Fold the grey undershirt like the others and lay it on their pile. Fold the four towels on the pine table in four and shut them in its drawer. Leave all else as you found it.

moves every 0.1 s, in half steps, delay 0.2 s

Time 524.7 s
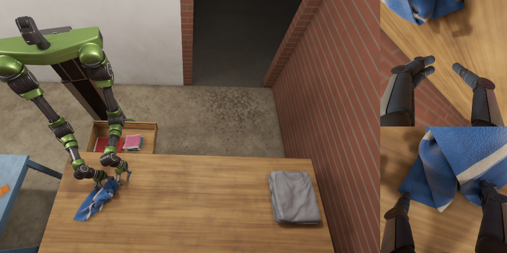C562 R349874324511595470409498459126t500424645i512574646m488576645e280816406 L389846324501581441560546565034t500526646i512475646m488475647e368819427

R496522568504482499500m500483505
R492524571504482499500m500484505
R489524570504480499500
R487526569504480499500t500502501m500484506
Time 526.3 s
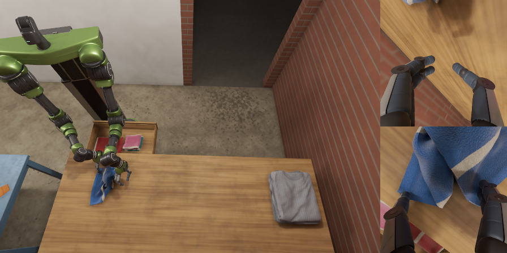C562 R342874361521594475429497429126t500424645i512574646m488574646e266826430 L389846324501581441560547565034t500526646i512475646m488475647e368819426

R472526531
R479526526t500504502
R483526518506500501500t500504502
Rm500483505
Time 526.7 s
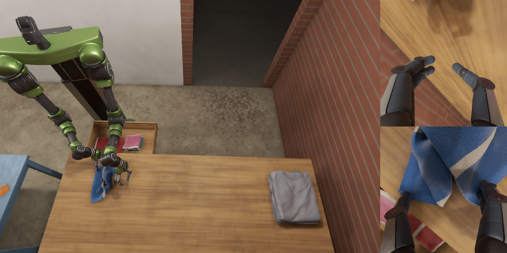C562 R339874365522594476432497427126t500424645i512574646m488573647e263827434 L389846324501581441560547565034t500526646i512475646m488475647e368819426

R491526511507500500500m500484505
Rt500505501
hold
Rt500506501i500497500m500488503
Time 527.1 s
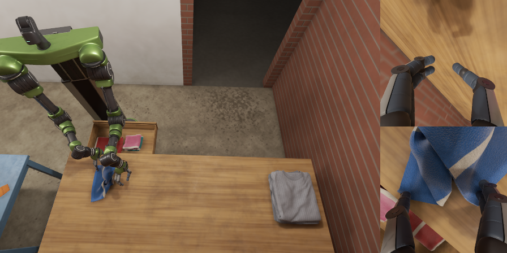C562 R338874366522594476432497427126t500424646i512574646m488572647e262828435 L389846324501581441560547565034t500526646i512475646m488475647e368819426

R491514508507502500500t500512500i500489500m500487500 L494498499502502499500
R491498508t500513501i500488500m500488500 L488496496503504498500
R492476506507506500500t500514501i500489500m500487501 L478492493506506494500
R494454502507508500500t500513501i500489500m500502501 L471488489509508492500
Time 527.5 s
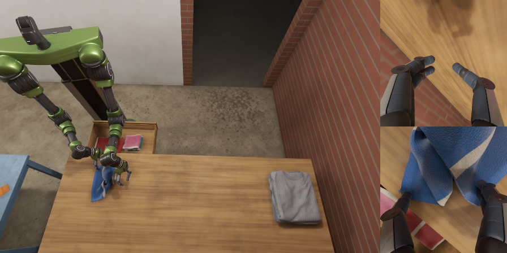C562 R338874366521595477432497426123t500429645i512567647m488571646e262828435 L388846324501581442560546565034t500526646i512475646m488475647e368819426

R493438497507516500500t500512500i500489500 L463486484510514490500
R490436492507524500500t500511500i500489500 L458486480514520488500
R482440483508532502500t500511500i500489500 L452486475515526487500
R474448476508538504500t500511500i500488500 L450486469516528484500
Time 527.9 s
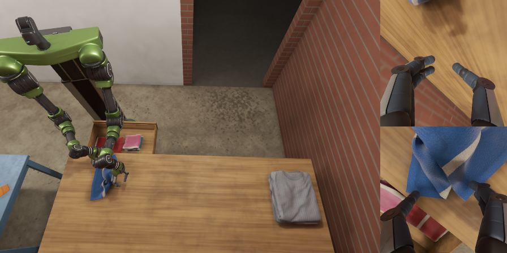C562 R336867366520596479428500431100t500445646i512554647m488570647e262828435 L383844321501584446566540563034t500526646i512475646m488475647e366817423

R468458471508540504500t500511500i500488500 L449488467516528484500
R467468469508540504500t500511500i500488500 L447490468516528484500
R468480471508540504500t500512500i500488500 L448490470515526487500
R472490476508542504500t500512500i500488500 L450490473514526488500
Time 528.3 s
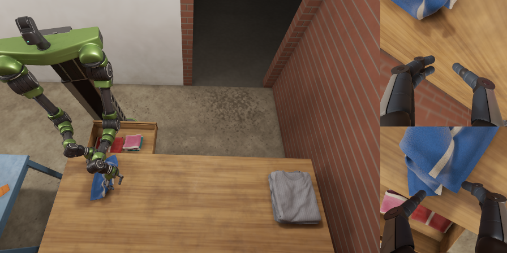C562 R332858362513597480415501448081t500458646i512540647m488571647e263827433 L375842316501589454579528555034t500526646i512475646m488475647e363813416

R477500480508542504500t500503499i500498499m500497500 L453492474512524489500
R478504481508542504500t500513497i500490498m500485503 L455494477513524491500
R482506483507540503500t500505500i500495500m500495500 L458494478512522492500
R483508485507538503500i500496500m500490499 L460494481512522492500
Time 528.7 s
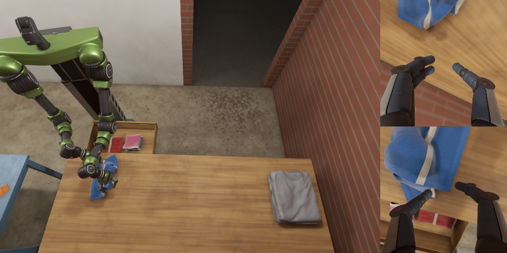C562 R327857358507598483405501470064t500469646i512530646m488569647e263827432 L367841311501592462588518544034t500526646i512475646m488475647e358808409

R487510487507532503500t500499501i500499501m500493498 L465496485510518493500
R490510492504524502500m500491499 L473496489507514496500
R495508496503516501500m500489500 L484498494503510498500
R497504499m500488500
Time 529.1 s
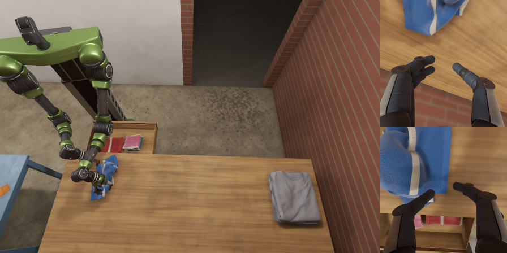C562 R324858355501599487400500491050t500474646i512526646m488557647e263827432 L360841308501595468593511534034t500526646i512475646m488475647e355804404

Rm500488500
Rm500488500
Rm500488500
Rm500488500
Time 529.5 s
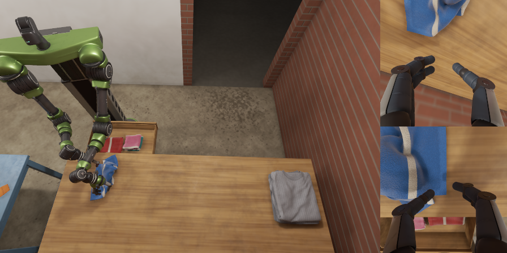C562 R324859354501599487400500497044t500474645i512525647m488544647e263827432 L359841307500595469595510531034t500526646i512475646m488475647e354802403

Rm500488500
Rt500505499i500496499m500497499
Rt500515495i500489497m500492498
Rt500499500i500501500m500495500
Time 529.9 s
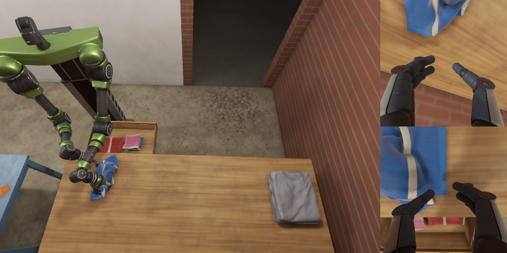C562 R324859354501599487400500496037t500474645i512525647m488530647e263827432 L359841307500595469595510531034t500526646i512475646m488475647e354802403

Ri500503501
hold
Rt500496501
hold
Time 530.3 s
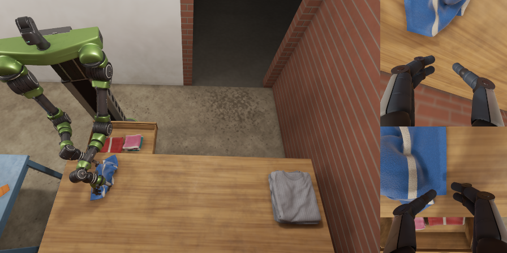C562 R324859354501599487400500496032t500476645i512523646m488525646e263827432 L359841307500595469595510531034t500526646i512475646m488475647e354802403

Ri500501500
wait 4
R501498502
hold
hold
hold
R502504503
R503520505501502502500
R507536507503504501500
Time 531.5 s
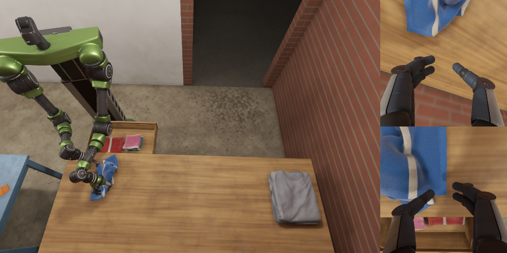C562 R324859354501599487400500496034t500474645i512525647m488525647e263827432 L359841307500595469595510531034t500526646i512475646m488475647e354802403

R507546507503506501500
R508544509503506501500
R508536509503506501500
R510524510503506501500
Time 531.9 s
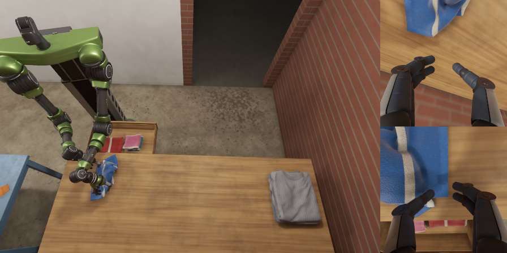C562 R325865355500599489400500499034t500474645i512525647m488525647e263827433 L359841307500595469595510531034t500526646i512475646m488475647e354802403

R508520512
R507514510502504499500
R504512507
R502508503
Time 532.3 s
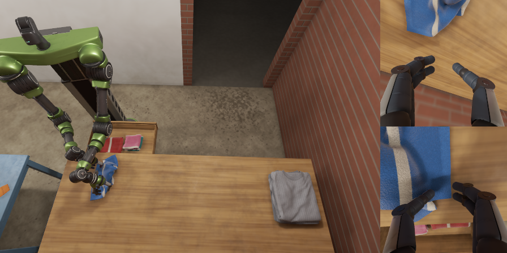C562 R326870356499600490400499502034t500474645i512525647m488525647e262827434 L359841307500595469595510531034t500526646i512475646m488475647e354802403

R501506502
hold
hold
R500502500
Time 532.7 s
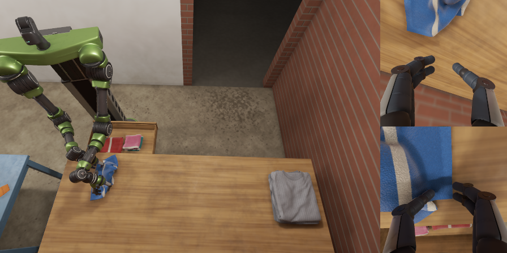C562 R327871357500600491400500503034t500474645i512525647m488525647e262827434 L359841307500595469595510531034t500526646i512475646m488475647e354802403

R500504500
R500504500
hold
R499500503
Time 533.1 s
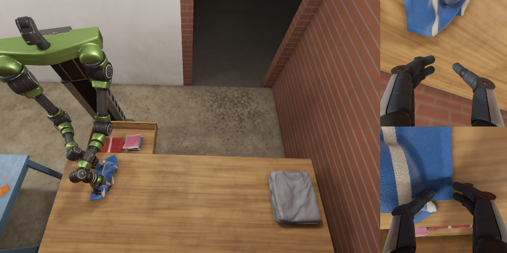C562 R327872357500600491400500503034t500474645i512525647m488525647e262827434 L359841307500595469595510531034t500526646i512475646m488475647e354802403

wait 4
R500502500
R500504500
hold
R501502502
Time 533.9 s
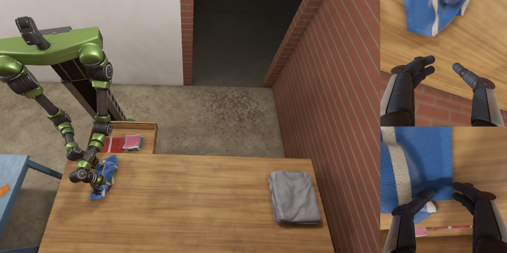C562 R327872357500600491400500503034t500474645i512525647m488525647e262827434 L359841307500595469595510531034t500526646i512475646m488475647e354802403

hold
R499502503
R498502501
R498502501
hold
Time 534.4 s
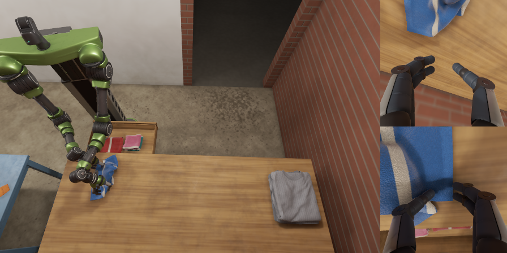C562 R327873357500600491400500503034t500474645i512525647m488525647e262827434 L359841307500595469595510531034t500526646i512475646m488475647e354802403

R501500502
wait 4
R498502501
R498504501
hold
hold
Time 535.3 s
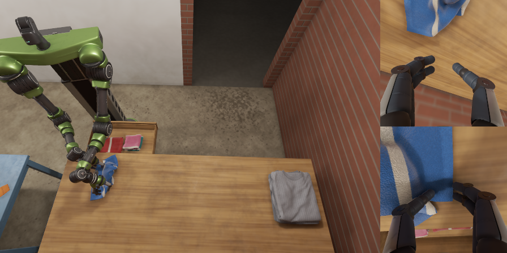C562 R327874357500600491400500503034t500474645i512525647m488525647e262827434 L359841307500595469595510531034t500526646i512475646m488475647e354802403

Rt500500501
R501504502
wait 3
Rt500506500i500495500m500495500
hold
R498502501i500495500m500495500
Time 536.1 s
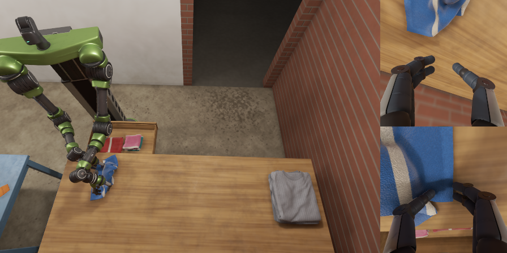C562 R327874357500600491400500503034t500475646i512525647m488525647e262827434 L359841307500595469595510531034t500526646i512475646m488475647e354802403

Rt500506500i500495500m500495500
Rt500506500i500495500m500495500
R498504504i500495500m500495500
Rt500506500i500495500m500495500
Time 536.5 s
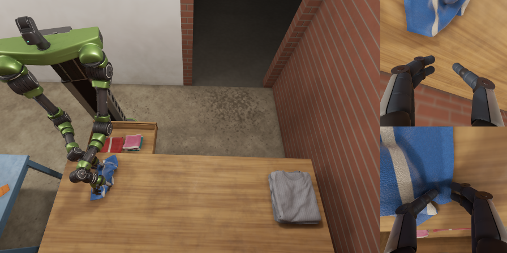C562 R327874356500600491400500503023t500480646i512520647m488520647e262827434 L359841307500595469595510531034t500526646i512475646m488475647e354802403

Rt500505500i500495500m500495500
Rt500505500i500495500m500495500
R498502504501500502500t500505500i500494500m500495500
Rt500505500i500494500m500494500
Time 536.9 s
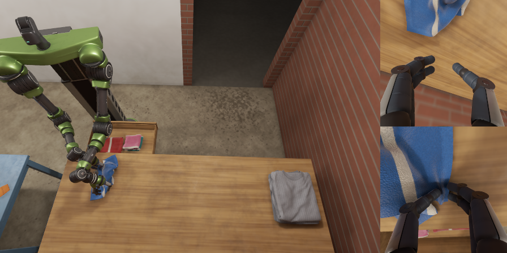C562 R327874356500600491400500503011t500486646i512514647m488514647e262827434 L359841307500595469595510531034t500526646i512475646m488475647e354802403

R498504501t500506500i500494500m500494500
Rt500501499i500494499m500493499
Rt500500499i500493499m500492499
R499504503i500493499m500492499
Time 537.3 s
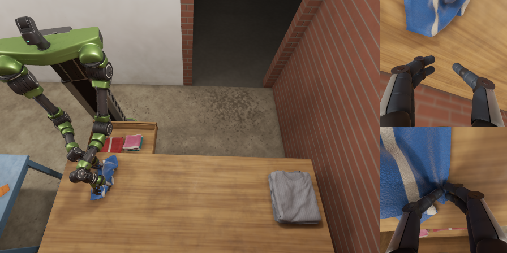C562 R327874357500600491400500503003t500490646i512509647m488511648e262827434 L359841307500595469595510531034t500526646i512475646m488475647e354802403

R499504503i500493499m500492499
Rt500501500m500491499
Rt500510496i500492496m500490495
Rt500520490i500484491m500483491
